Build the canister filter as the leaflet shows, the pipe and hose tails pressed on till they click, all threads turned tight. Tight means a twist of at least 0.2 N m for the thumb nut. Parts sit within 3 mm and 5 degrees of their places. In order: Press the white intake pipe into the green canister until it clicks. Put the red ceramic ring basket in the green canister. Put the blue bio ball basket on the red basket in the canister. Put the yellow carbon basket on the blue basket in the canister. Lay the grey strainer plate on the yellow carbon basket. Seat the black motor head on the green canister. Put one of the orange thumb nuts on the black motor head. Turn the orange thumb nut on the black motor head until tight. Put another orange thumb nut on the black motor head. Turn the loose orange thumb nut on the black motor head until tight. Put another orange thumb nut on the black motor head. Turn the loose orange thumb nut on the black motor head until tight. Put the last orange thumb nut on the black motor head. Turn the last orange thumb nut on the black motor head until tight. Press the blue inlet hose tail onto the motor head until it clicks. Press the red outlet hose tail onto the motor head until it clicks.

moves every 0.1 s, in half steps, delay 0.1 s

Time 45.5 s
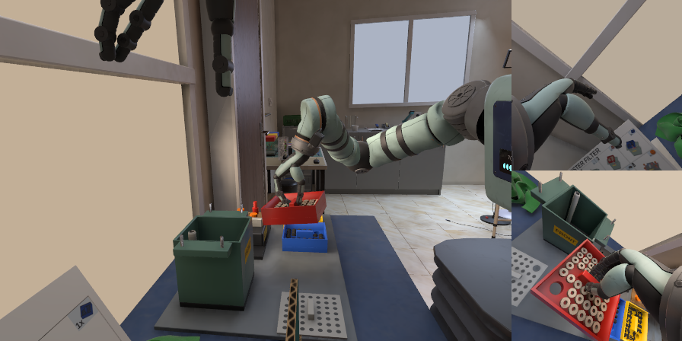C513 R518553420520596483410525536008t513529604i520550605m505550605e572537473 L482492319466594505593534487081t513510603i518411604m503410605e561465251

R430446469504568505500e433364464
R428472468504570505500e437384441
R428490468506570504500e445400426
R428502468506568504500e447418408
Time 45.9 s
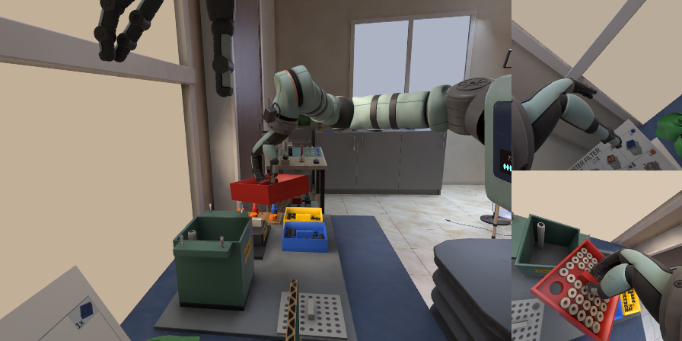C513 R502542413509597479438522575008t513529604i520550605m505550605e556507465 L482492319466594505593534487081t513510603i518411604m503410605e561465251

R429508467506568504500e452414387
R431512465506568504500e462404359
R428508470508568506500e471432337
R431504473506564506500e475490331
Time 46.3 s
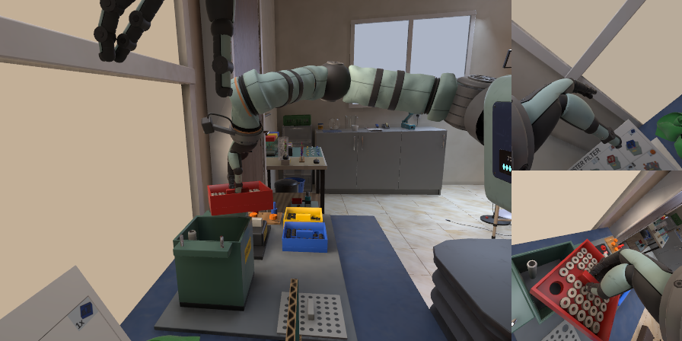C513 R486545406498598482484517597008t513529604i520550605m505550605e546486440 L482492319466594505593534487081t513510603i518411604m503410605e561465251

R457498479505540507500e486520386
R486494490e495516455
Re499508492
R506498504499500503500
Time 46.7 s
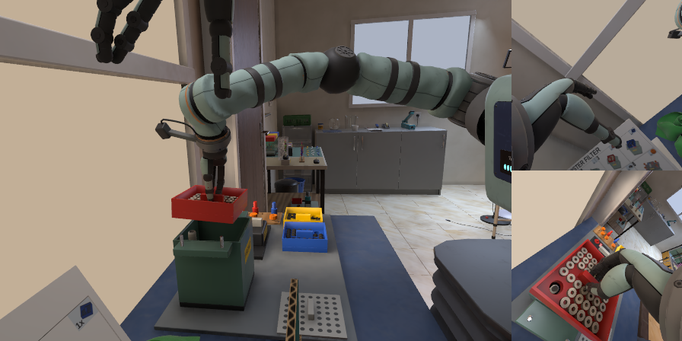C513 R475545402490599488515513598008t513529604i520550605m505550605e543485417 L482492318467594505593534487081t513510603i518411604m503410605e561465251

hold
Rt500508498m500494497
hold
hold
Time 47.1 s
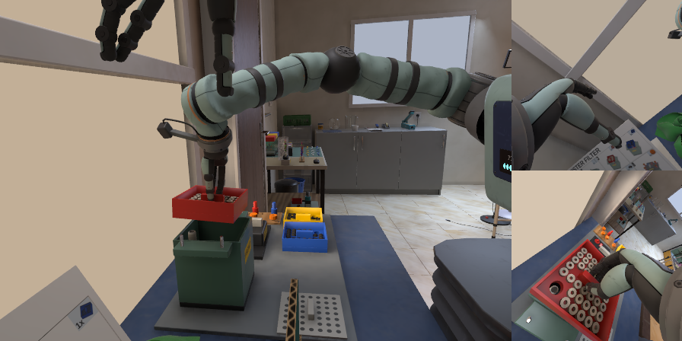C513 R475545402489599488515514598008t513529604i520550605m505550605e543485417 L482492319466594505593534487081t513510603i518411604m503410605e561465251

R504508505502498495500
R503518508506496492500
R503524508506494492500
R503522508506494492500
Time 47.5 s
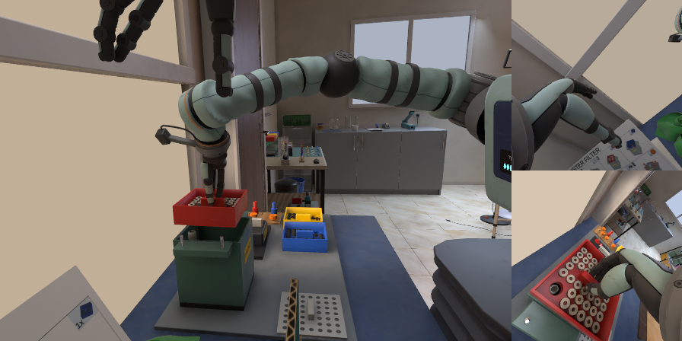C513 R475548403492599490514511598008t513529604i520549605m505549605e542488416 L482492318466594505593534487081t513510603i518411604m503410605e561465251

R504512505
hold
R505494502500500500500
hold
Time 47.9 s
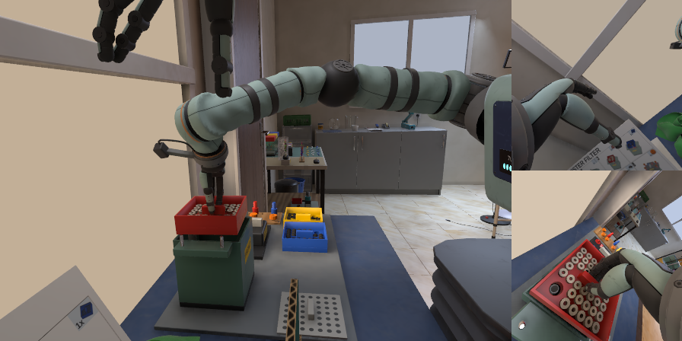C513 R475552403496600492512508599008t513529604i520549605m505549605e542492414 L482492318467594505593534487081t513510603i518411604m503410605e561465251

hold
hold
hold
R505496502
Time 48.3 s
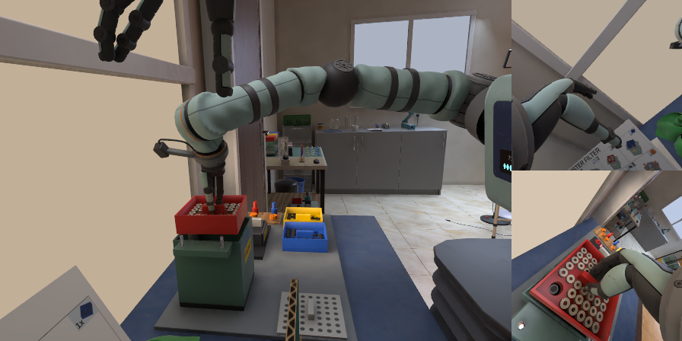C513 R475551404497600492512508599008t513529604i520549605m505549605e542492414 L482492318466594505593534487081t513510603i518411604m503410605e561465251

hold
R506494504
hold
hold
hold
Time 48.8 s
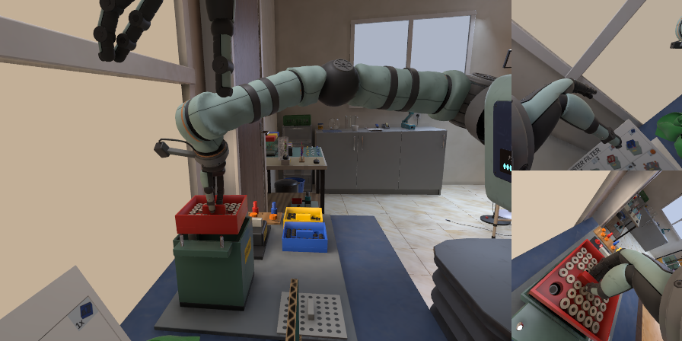C513 R475551404497600492512508599008t513529604i520549605m505549605e542492414 L482492318466594505593534487081t513510603i518411604m503410605e561465251

R504500501
R505504502498502501500
R505508502
R505510502
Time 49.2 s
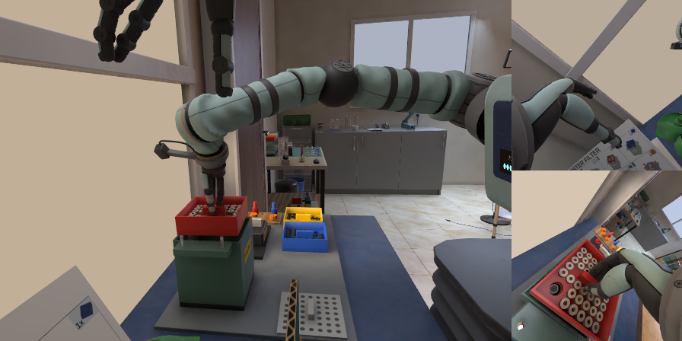C513 R475552404496600492512509599008t513529604i520549605m505549605e542492414 L482492318466594505593534487081t513510603i518411604m503410605e561465251

R505512502
R505510502
R504504501
hold
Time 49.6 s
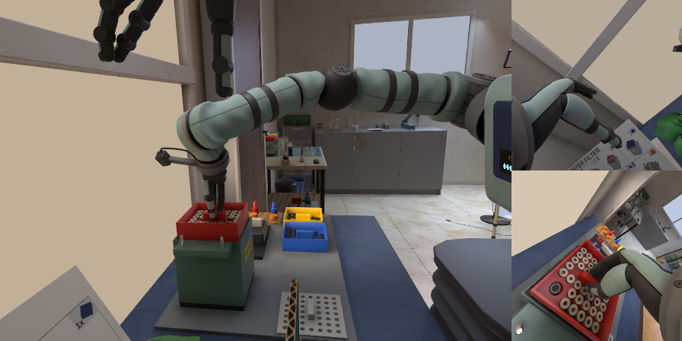C513 R475556404496600491513509599008t513529604i520549605m505549605e541494414 L482492318466594505593534487081t513510603i518411604m503410605e561465251

hold
hold
R506520504
R506544504498502501500
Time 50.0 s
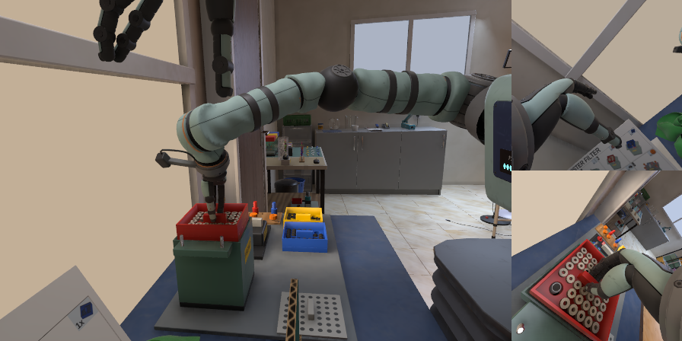C513 R475556404496600491513509599008t513529604i520549605m505549605e541494414 L482492318466594505593534487081t513510603i518411604m503410605e561465251

R503554503
R503554503498500501500
R505554502
R505552502498500501500
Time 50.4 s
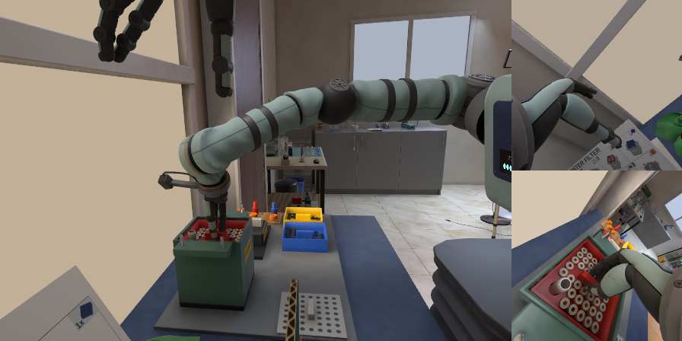C513 R476568404497599490513510599008t513529604i520549605m505549605e541502414 L482492318467594505593534487081t513510603i518411604m503410605e561465251

R505552502
R505550502498500501500
R505544502499500503500
R505538502
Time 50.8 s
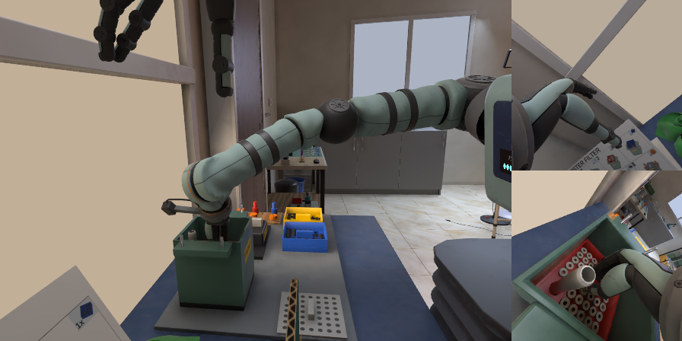C513 R476581404497599489514511598008t513529604i520549605m505549605e541512411 L482492318466594505593534487081t513510603i518411604m503410605e561465251

R505528502
R507518502498500501500
R507506502
hold
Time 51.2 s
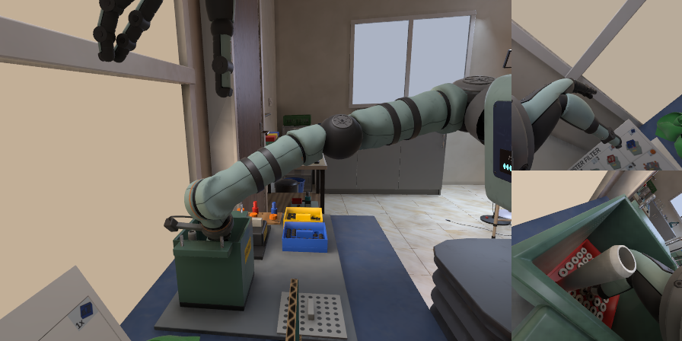C513 R476588404496599489514512598008t513529604i520549605m505549605e542519408 L482492318466594505593534487081t513510603i518411604m503410605e561465251

hold
R505496502t501507498i499497499m500496498
Rt500502499i500499499m500498499
Rt500499500i500501500m500501500
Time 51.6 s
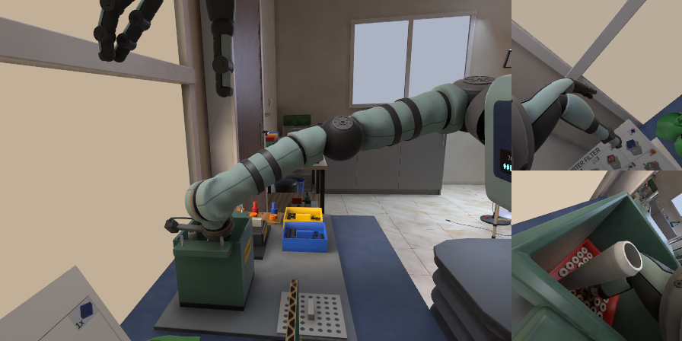C513 R476589404496599488514512598009t513528604i520550605m505549605e543519408 L482492318466594505593534487081t513510603i518411604m503410605e561465251

Rt500499500i500501500m500502500
Rt500498500i500502500m500502500
Rt500498500i500503500m500503500
Rt500494500i500506500m500506500
Rt500492500i500508500m500509500
Ri500507500
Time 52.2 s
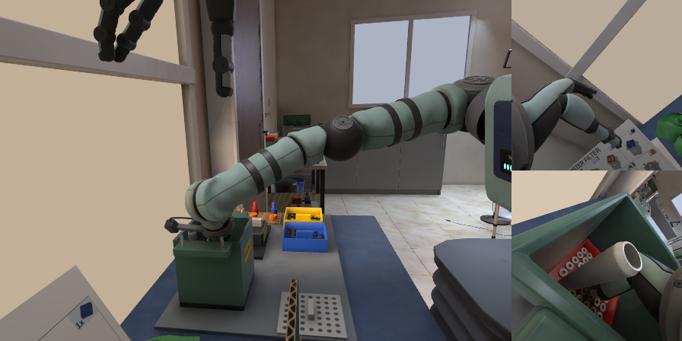C513 R476589404496599488514512598016t512525604i520553605m505553605e543519408 L482492318466594505593534487081t513510603i518411604m503410605e561465251

hold
hold
hold
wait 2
R504488501
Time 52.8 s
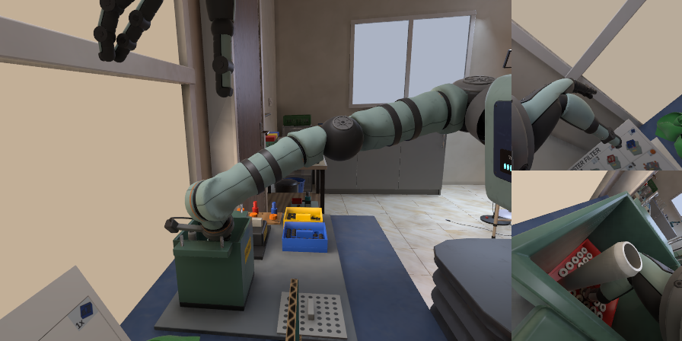C513 R476589404496599488514512598030t512518604i520560605m505561605e543519408 L482492318466594505593534487081t513510603i518411604m503410605e561465251

R504450501
R505408502e485418531
R506390504
R506388504
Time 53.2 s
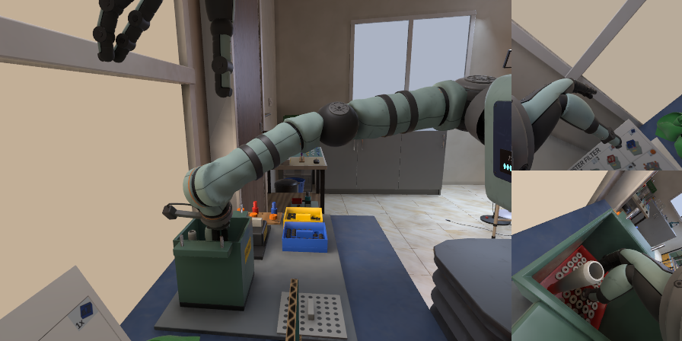C513 R475579404495599488513512598030t512518604i520560605m505561605e541509412 L482492318466594505593534487081t513510603i518411604m503410605e561465251

R509388507
R519394517
R545420546497500499500
R576448577493500498500e538400603 Le497500503
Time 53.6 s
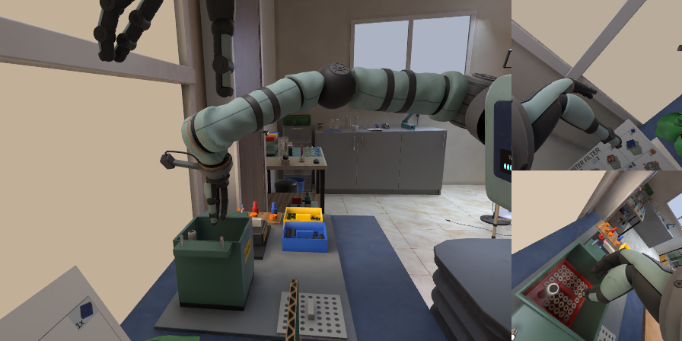C513 R477555405495599488513512598030t512518604i520560605m505561605e542491419 L482492318466594505593534487081t513510603i518411604m503410605e561465251

R594474594491500499500e552406607
R599494595493502498500e554438602
R593522591492502496500e551468592
R585550585492500496500e543492582
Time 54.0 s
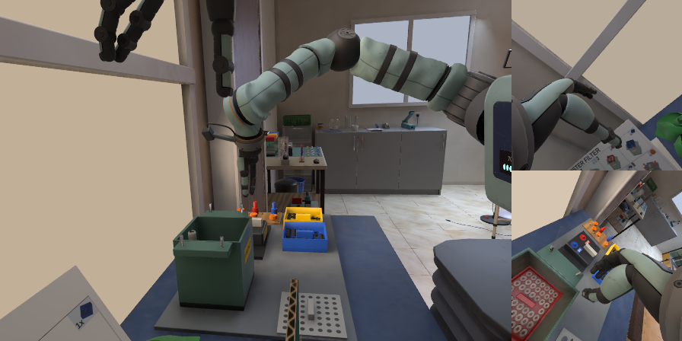C513 R495549423494598483513517598030t512518604i520560605m505561605e552471443 L482492319466594505593534486081t513510603i518411604m503410605e561465251

R581566580493500498500e540510577
R580570578495500498500e538520572
R580572578495500498500e539528571
R577570577493500498500
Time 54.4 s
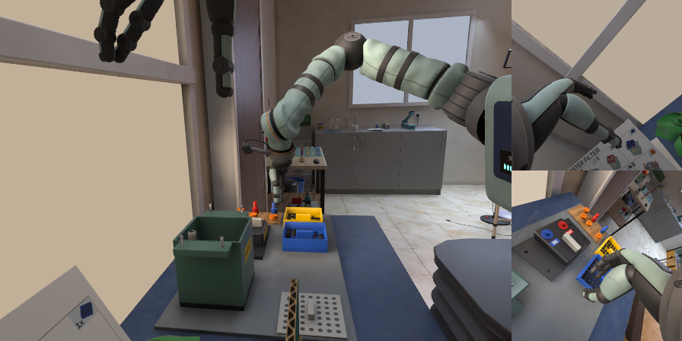C513 R513563441496597478514522597030t512518604i520560605m505561605e562472461 L482492319467594505593534487081t513510603i518411604m503410605e561465251

R579570576493500498500
R574566572494500500500e553552568
R547538543e539536546
Re511516513
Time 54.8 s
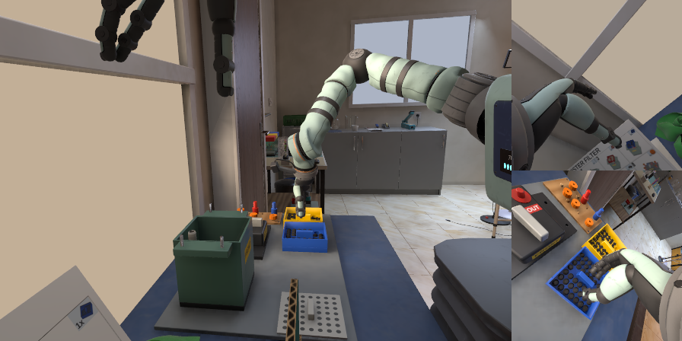C513 R531580459496596473514528595030t512518604i520560605m505561605e576482478 L482492319466594505593534486081t513510603i518411604m503410605e561465251

hold
hold
hold
hold
